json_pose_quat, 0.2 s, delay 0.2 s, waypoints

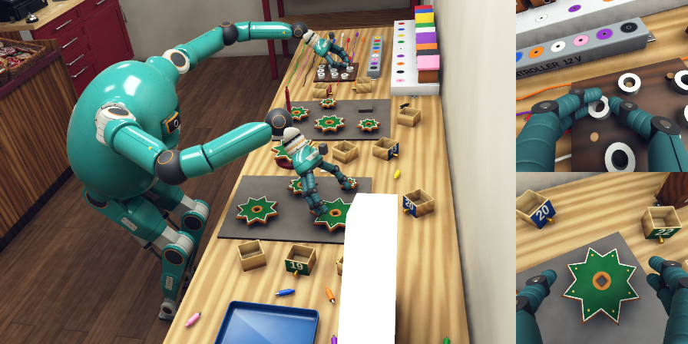R 764 -396 84, 58 -30 -75, -40 -92 6, 111, tips 0 -65 145, 12 64 147, -12 64 147. L 697 582 29, 77 -1 -64, -19 -96 -22, 13, tips 0 15 143, 12 -8 143, -12 -21 147. Base. Camera 920 -1399 866, -27 79 -56, 96 23 -14
{"right": {"position": [0.764, -0.396, 0.084], "rotation": [0.100, 0.919, -0.178, 0.336], "gripper": 0.111, "thumb": [0.000, -0.065, 0.145], "index": [0.012, 0.064, 0.147], "middle": [-0.012, 0.064, 0.147]}, "left": {"position": [0.697, 0.582, 0.029], "rotation": [0.059, -0.895, 0.131, -0.421], "gripper": 0.013, "thumb": [0.000, 0.015, 0.143], "index": [0.012, -0.008, 0.143], "middle": [-0.012, -0.021, 0.147]}, "base": [0.000, 0.000, 0.000]}

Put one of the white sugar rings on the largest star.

{"right": {"rotation": [0.101, 0.920, -0.178, 0.333], "index": [0.012, 0.064, 0.146], "middle": [-0.012, 0.064, 0.146]}, "left": {"position": [0.697, 0.581, 0.045], "rotation": [0.059, -0.898, 0.127, -0.418], "gripper": 0.016, "thumb": [0.000, 0.018, 0.145], "index": [0.012, -0.014, 0.146], "middle": [-0.012, -0.016, 0.146]}}
